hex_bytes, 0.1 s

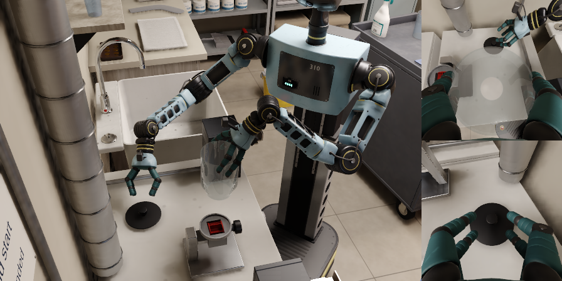R -245 1045 1037, -4 67 -74, -100 0 5, 49, tips 19 -33 131, 19 33 131, -19 33 131, -19 -33 131. L 25 873 1019, -62 78 -6, -11 0 99, 112, tips 19 69 129, 19 -69 129, -19 -65 131, -19 66 130. Base. Camera 1131, -1 62 78, 100 1 0

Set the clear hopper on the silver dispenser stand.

8008008008008008008F68008008008008008008008008008008008008927187628078237EF0B9800800800800800800800800800800800800800800800
